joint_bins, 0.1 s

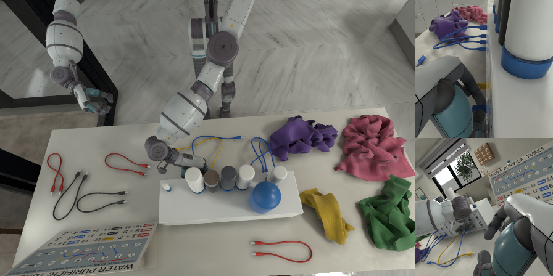R joints -26 65 17 97 -25 46 143, 473 -482 183, 9 90 -43, 99 -1 17, 11, tips 24 36 133, 26 81 135, 9 54 93. L joints 72 -20 -85 23 24 -96 168, 811 -119 36, 51 14 -85, 28 -96 1, 0, tips 18 -44 132, 27 -71 137, 9 -56 78. Torso joints 554. Base. Camera 1049 -53 970, -43 -2 -90, 6 100 -5

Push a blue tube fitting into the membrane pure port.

128 128 128 128 128 128 128 24 128 128 128 128 128 128 128 128 128 128 128 128 127 128 129 128 0 128 128 128 128 128 128 128 128 128 128 128 128 128
